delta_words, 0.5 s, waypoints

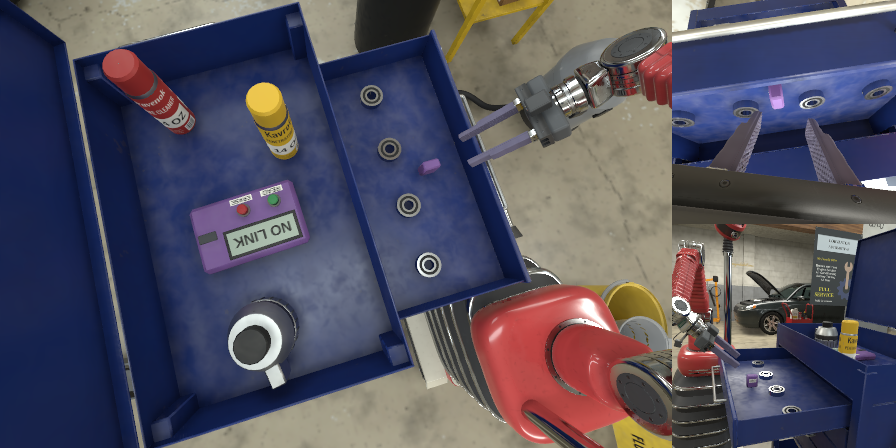R 310 599 258, -70 67 -26, 13 -24 -96, 60. Camera 1530, 0 99 14, 100 0 0

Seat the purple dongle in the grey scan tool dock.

R left 48 down 23 near 13 tipaway 14 ccw 9
